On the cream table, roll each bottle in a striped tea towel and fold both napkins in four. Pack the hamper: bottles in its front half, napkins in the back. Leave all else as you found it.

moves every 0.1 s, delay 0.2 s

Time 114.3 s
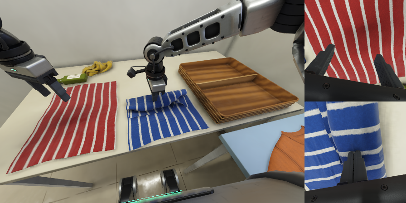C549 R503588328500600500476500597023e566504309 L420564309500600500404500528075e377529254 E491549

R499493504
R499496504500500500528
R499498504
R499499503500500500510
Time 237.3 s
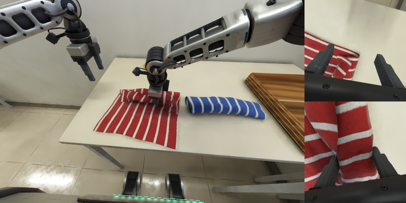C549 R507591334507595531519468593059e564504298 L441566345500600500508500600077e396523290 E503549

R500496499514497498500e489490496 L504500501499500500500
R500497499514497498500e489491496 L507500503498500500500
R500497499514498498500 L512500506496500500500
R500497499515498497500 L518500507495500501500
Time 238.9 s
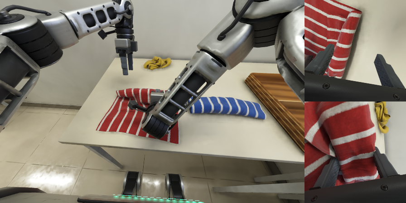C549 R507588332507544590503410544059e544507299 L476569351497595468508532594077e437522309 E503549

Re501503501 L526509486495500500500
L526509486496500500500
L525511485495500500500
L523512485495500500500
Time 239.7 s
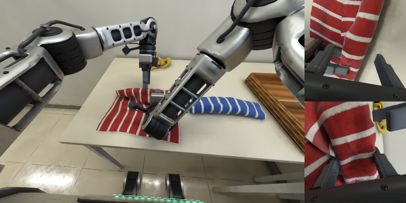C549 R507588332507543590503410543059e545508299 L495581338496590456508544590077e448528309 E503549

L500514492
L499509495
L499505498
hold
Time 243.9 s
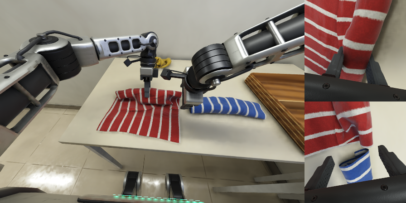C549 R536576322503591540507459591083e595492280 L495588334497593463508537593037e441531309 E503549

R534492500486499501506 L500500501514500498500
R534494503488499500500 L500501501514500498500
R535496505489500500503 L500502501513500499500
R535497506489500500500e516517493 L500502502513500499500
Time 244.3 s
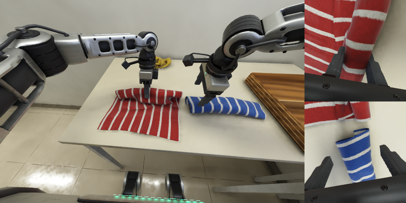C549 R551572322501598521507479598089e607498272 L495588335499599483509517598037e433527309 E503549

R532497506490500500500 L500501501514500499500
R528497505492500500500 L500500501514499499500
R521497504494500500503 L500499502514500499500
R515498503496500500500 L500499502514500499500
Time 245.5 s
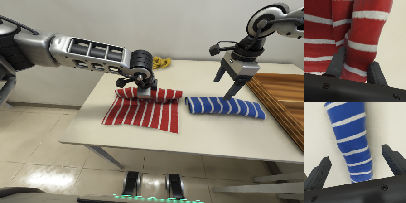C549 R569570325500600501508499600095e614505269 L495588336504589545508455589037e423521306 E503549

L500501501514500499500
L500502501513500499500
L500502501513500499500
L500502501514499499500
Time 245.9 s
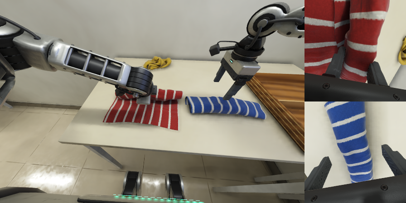C549 R569570325500600501508499600095e613505269 L495588336506577563507437577037e424522306 E503549

L500503502513499499500
L500503501511500499500
L500502501508500499500
L500502501506500500500
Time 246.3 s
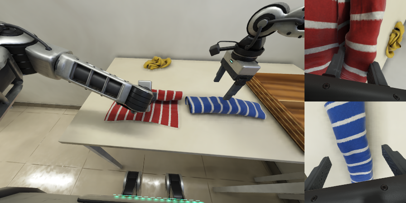C549 R569570325500600501508499600095e613505269 L495589337507563577505423563037e427526307 E503549

hold
L499501501501500500500
hold
hold
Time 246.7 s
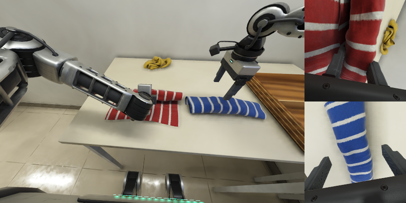C549 R569570325500600501508499600095e613505269 L495589337507558581505419558037e427527307 E503549

L500501501
hold
L500501501499500501510
L500501501499500501508
L500500501500500500500
hold
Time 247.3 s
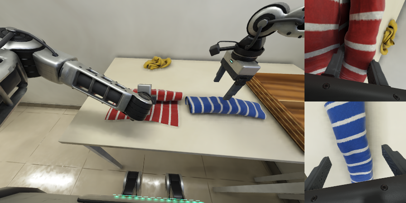C549 R569570325500600501508499600095e614505269 L495589337507559580505419559047e428527307 E503549

L500499498
L500497495
L499493490500500500505
L498489485
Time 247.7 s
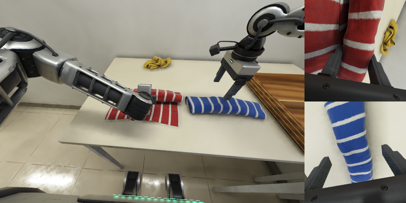C549 R569570325500600501508499600095e614505269 L495589336507559580505419559045e427527307 E503549

L495487485496500500506
L491488489490500501500
L489490492486500502505
L488492495485500502500e482482491
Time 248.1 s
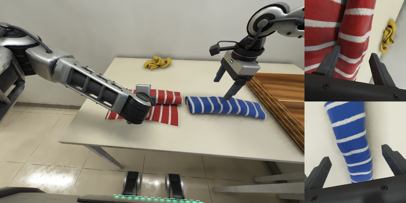C549 R569570325500600501508499600095e613505269 L494584331507563578505422562056e424523306 E503549

L488492496485500501506e481483490
L488491496485499501500e481490491
L487491496485500501504e482492490
L485492498484500501500
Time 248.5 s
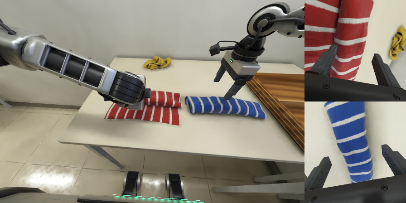C549 R569570325500600501508499600095e613505269 L488580328505578562507438578066e416517302 E503549

L482491503486500501500
L477492509488500501500
L474493513489500501500
L473494514489500501500
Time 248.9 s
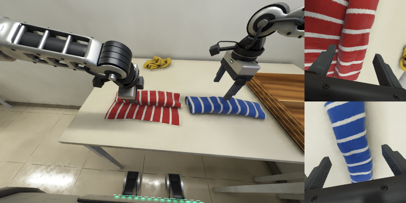C549 R569570325500600501508499600095e613505269 L481576329504590543508457590070e407515297 E503549

L472494514490500501503
L472493514490500501500
R498500500 L473493514490500501500
R494501501 L473493514490500501500
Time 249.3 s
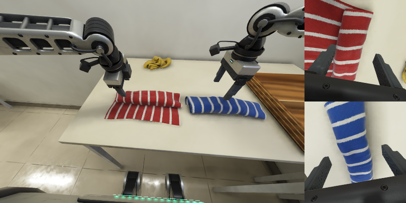C549 R569570325500600501508499600095e614505269 L469573335503596528508472596073e400515292 E503549

R488502501 L473493514490500501500
R482502502 L473493514490500501500
R476502503 L473493514490500502500
R472502504 L473493515490500502500e505496503
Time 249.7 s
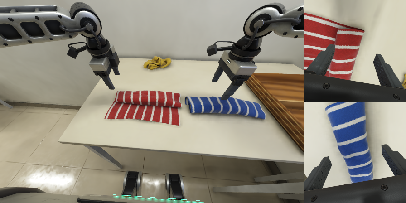C549 R566571326500600501508499600095e611504272 L457570341502599512508487599073e398516291 E503549

R469503504 L475493514491500501500
R468503504e479493517 L479493511492500501500
R468503504 L483495508493500501503
R469503504 L488497506495500501500
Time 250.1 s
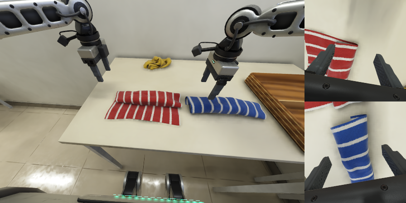C549 R553572327500600501508499600095e603502280 L446567347500600497508502600073e401515293 E503549

R469503504 L493498504
R468503504
R468503504
R468503504
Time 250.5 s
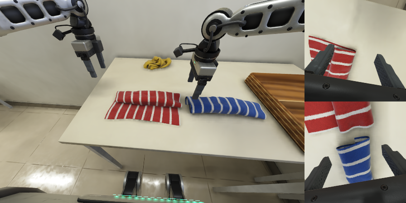C549 R539573329500600501508499600095e593501287 L441566349499600491509509599076e402515294 E503549

R469503504
R469503504e473498511
R468504504
R469506504
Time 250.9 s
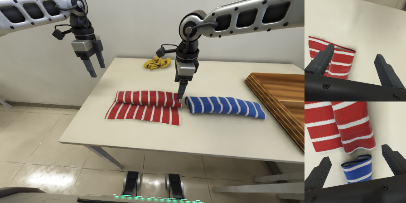C549 R525575331500600500508500600095e581501293 L441565349499600492509509599076e402515294 E503549

R472509503
R477510502
R483509501
R488507501
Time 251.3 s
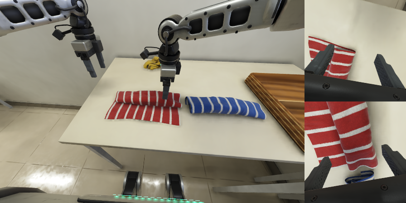C549 R512578332500600500508500600095e570504297 L441566349499600492508508599076e402515294 E503549

R493504501
hold
R500501500
hold
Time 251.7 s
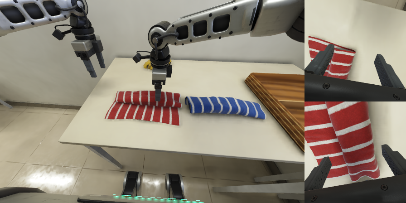C549 R507580333500600501508499600095e567505298 L441566349499600492508508599076e402515294 E503549

hold
E507497
E526490
E555479
E588467
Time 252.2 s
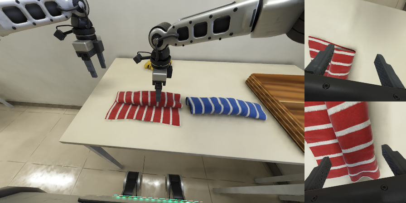C548 R511581332500600501511499599095e569505296 L445566351499600492512508599076e404515297 E505548

E617457
E638449
E650444
E651443
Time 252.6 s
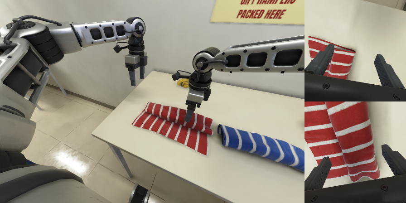C539 R555585316500600500553499585095e591509258 L504569362495600493554508584076e443519331 E531538

E643447
E624454
E597464
E563476
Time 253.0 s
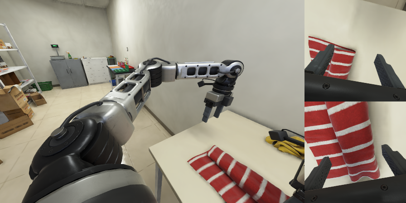C525 R597590266501600500593499537095e591514197 L582575333492600497593508536076e515524343 E567525

hold
hold
hold
hold
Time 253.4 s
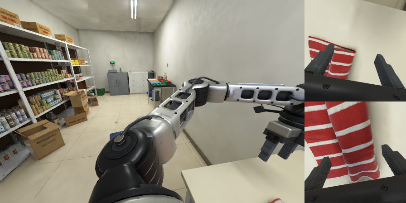C520 R603592244501600500599499516095e583516178 L603577313492600499599508515076e540526337 E579520

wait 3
E492503
E471511
E441522
E409534
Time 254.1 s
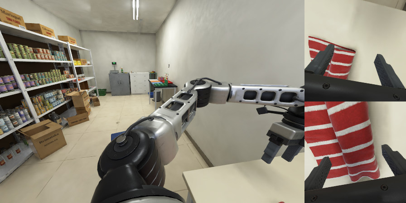C521 R602592246501600500599499517095e584516179 L602577314492600499598508516076e538526338 E579520

E381545
E360552
E349556
E349556
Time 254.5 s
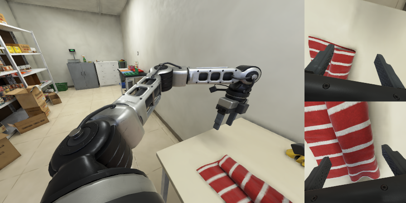C529 R587588284501600500584499554095e596513216 L560573347493600496584508554076e492523344 E556529

E359553
E378546
E406535
E440522
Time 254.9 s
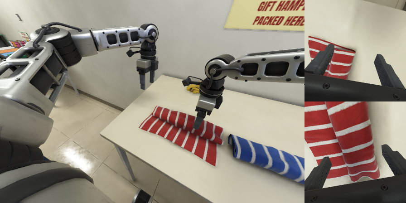C543 R535583326500600501534499594095e583507277 L475568360497600492535508593076e423517317 E518543

hold
hold
hold
hold
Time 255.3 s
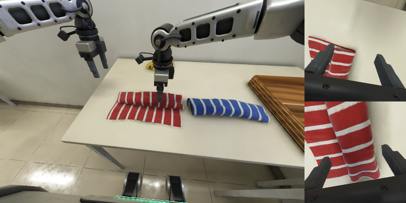C549 R508581333500600501508499600095e568505298 L442566350499600492509508599076e402515294 E503549

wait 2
R500502500
R500505500
R500509501
R500512501
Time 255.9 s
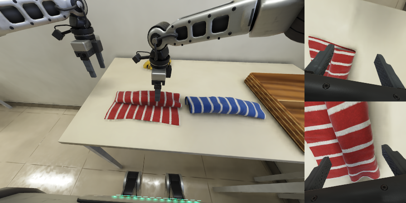C549 R507581333500600501508499600095e567506298 L441566349499600492508508599076e402515294 E503549

R500514501
R500516501
R500515502
R500513502
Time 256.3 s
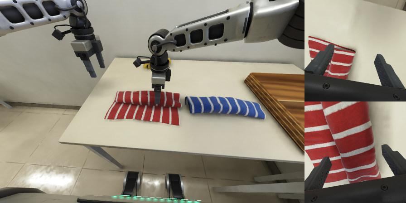C549 R507587333500600501507499600095e566509300 L441566349499600492508508599076e402515294 E503549

R500510501
R500506500
R500502500
hold
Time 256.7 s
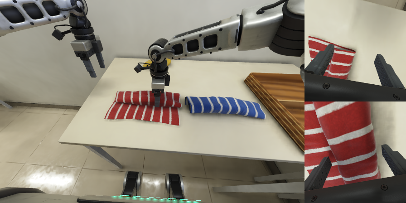C549 R507592334500600500507499600095e566511300 L441566349499600492508508599076e402515293 E503549

hold
R500500501500500500491
hold
R500500500
hold
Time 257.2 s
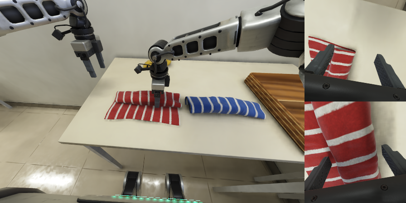C549 R507592334500600501508499600086e566512301 L441566349499600492508508599076e402515294 E503549

R500500500500500500484
hold
hold
hold
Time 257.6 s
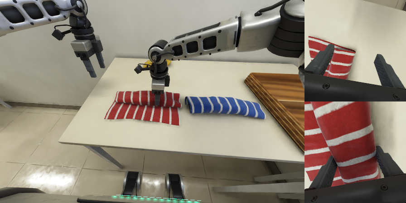C549 R507592334500600501507499600070e566512301 L441566349499600492508508599076e402515294 E503549

hold
hold
R500500500500500500491
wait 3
R500500500500500500490
R500500500500500500490
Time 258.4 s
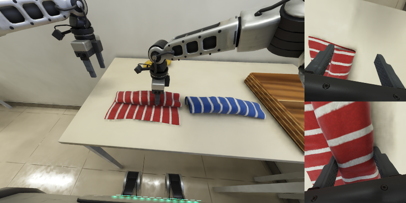C549 R507592334500600501507499600061e566512301 L441566349499600492508508599076e402515294 E503549

R500500500500500500490
R500500500500500500490
R500500500500500500490
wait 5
R500500500502500500500
R500499500504500500500
R500498500507500499500
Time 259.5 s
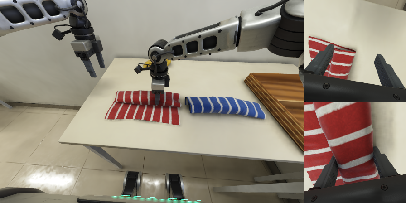C549 R507592334500600501507499600060e566511300 L441566349499600492508508599076e402515294 E503549

R500497500510500499500
R500496499512500499500
R500496499514500499500e497480493
R500496499515500499500e494480493
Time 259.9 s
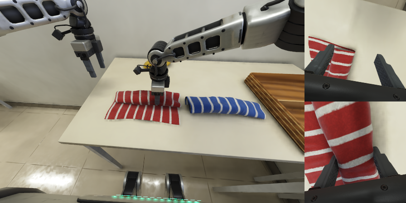C549 R507591334501599513507487599059e566506299 L441566349499600492508508599076e402515293 E503549

R500496499514500499500e493482493
R500496499514500499500
R500496499515500499500
R500496498515500499500 L504500501499500500500
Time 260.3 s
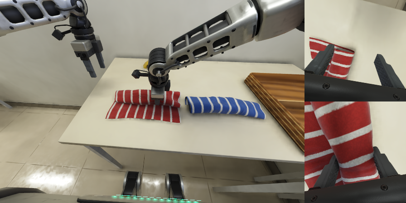C549 R507590333503594534507466594059e563498296 L441566349499600492508508599076e402515293 E503549

R500497498514500499500 L508500502498500500500
R500498499514500499500 L514500503497500500500
R500498498515500499500 L518500505497500500500
R500498498515501499500 L523500506496500501500
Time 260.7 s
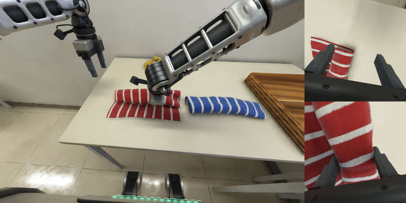C549 R507589333504584554506446584060e557495294 L443566350499599489508511599076e405515296 E503549

R500498499515501499500 L527500507495500501500
R500499498514500499500 L529500507494500500500
R500499498514500499500 L528500507494500500500
R500499498515500499500e483511504 L528500506495500501500
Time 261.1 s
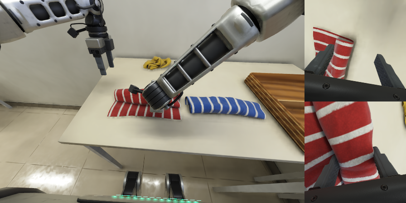C549 R507588332506569572505428569060e551496295 L454565353498598482508518598076e418516302 E503549

R500499498515500499500e489520508 L529502504495500501500
R499500498513500499500e496523510 L528505497495500500500
R499500498511500500500e497521508 L527507491495500500500
R500499498508500500500 L525508488495500500500
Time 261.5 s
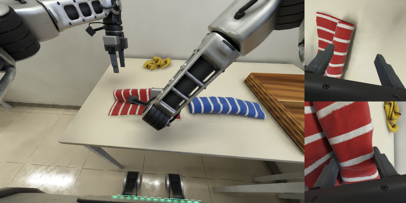C549 R507588331507552585504415552060e546504298 L467566354498596474508526596076e432517307 E503549

R500500499505500500500 L525509486495500500500
R500500500503500500500 L524509485496500501500
L524509485496500501500
L525509485495500500500
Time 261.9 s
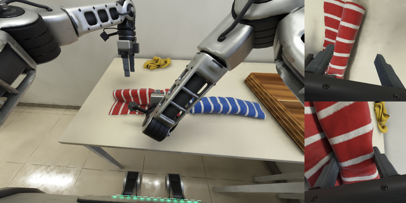C549 R507588330507543590503410543060e544508299 L478570349497594467508533594076e439520308 E503549

L525509485495500500500
L524510485496500500500
L522512484496500500500
L516516485497500500500
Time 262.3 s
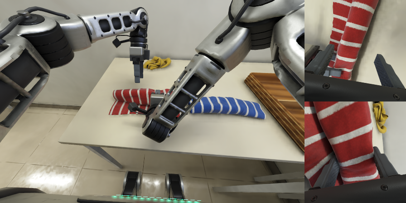C549 R507588330507543590503410543060e544508299 L489574342496592460507540591076e445523309 E503549

L509521486498500500500
L503522488
L500519490
L499514493
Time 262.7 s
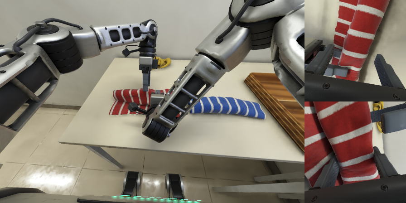C549 R507588330507543590503410543060e544508299 L495582336496590456508544590076e445528309 E503549

L499509495
L500504498
L500501500
L500500500
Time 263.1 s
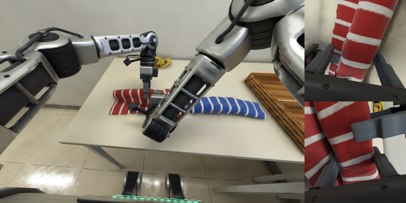C549 R507588330507543590503410543060e544508299 L495587333496590457507544590076e443530309 E503549

hold
L500500500500500500474
hold
hold
hold
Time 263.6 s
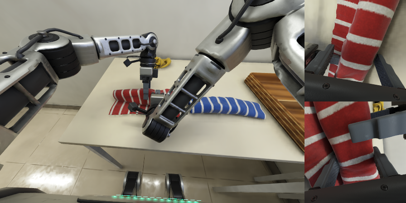C549 R507588330507543590503410543060e544508299 L495587333496590457507544590054e443530309 E503549

L500500500500500500460
L500500500500500500460e501496500
L500499500500500500490
L500499500500500500490
